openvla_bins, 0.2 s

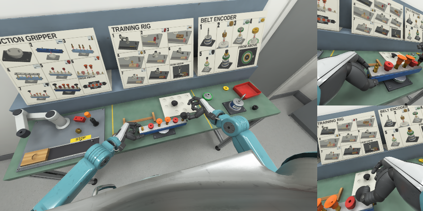R 138 18 602, -76 20 61, 23 -81 54, 29, tips 15 17 107, 16 77 108, 6 44 72. L -86 130 608, 76 20 62, 25 78 -56, 17, tips 15 -26 124, 14 -70 125, 6 -45 63. Base. Head -14 54. Camera 615, 0 -58 -81

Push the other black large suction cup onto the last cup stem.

126 112 157 124 138 136 68 128 129 128 128 127 128 128 128 128 128 128 128 128 128 128 5 128 128 128 128 128 128 128 128 128 128 128 128 128 128
